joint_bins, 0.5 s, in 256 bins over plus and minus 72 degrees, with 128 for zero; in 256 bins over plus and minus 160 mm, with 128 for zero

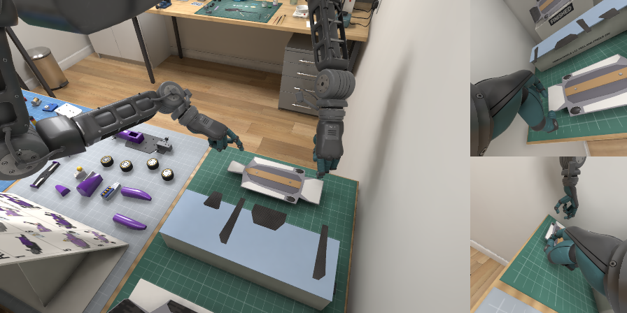R joints -20 17 -66 107 -59 -68 79, 208 26 898, 19 1 -98, 98 3 19, 0, tips 33 78 95, 29 110 121, 6 40 64, -10 38 58. L joints 72 27 -118 81 97 -17 -29, 496 36 926, 1 0 -100, -29 96 0, 22, tips 17 -22 111, 16 -74 115, 6 -44 74, -10 -40 66. Torso joints 731. Base. Camera 468 -461 1470, -27 62 -74, 92 38 -2

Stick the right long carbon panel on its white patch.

128 128 128 128 128 128 128 0 128 128 128 128 128 128 128 128 128 128 128 128 128 128 128 128 128 128 128 188 126 149 131 128 111 129 128 128 128 128 128 128 128 128 128 128
